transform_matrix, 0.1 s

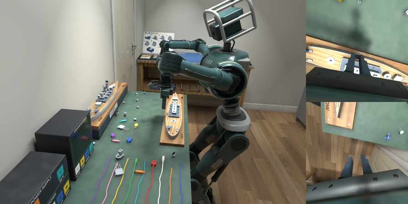R 378 -380 148, -1 0 -100, 91 41 -1, 25. L 347 75 89, 2 -1 -100, 7 -100 1, 14. Base. Camera 298 1252 655, 9 -90 -42, -99 -11 3
right matrix: -0.410 0.912 -0.012 0.378 0.912 0.410 -0.003 -0.380 0.002 -0.012 -1.000 0.148; gripper: 0.025
left matrix: 0.998 0.068 0.017 0.347 0.068 -0.998 -0.005 0.075 0.016 0.006 -1.000 0.089; gripper: 0.014
base: 0.000 0.000 0.000

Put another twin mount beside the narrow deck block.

left matrix: 1.000 0.027 0.002 0.287 0.027 -1.000 -0.006 0.074 0.002 0.006 -1.000 0.097; gripper: 0.009
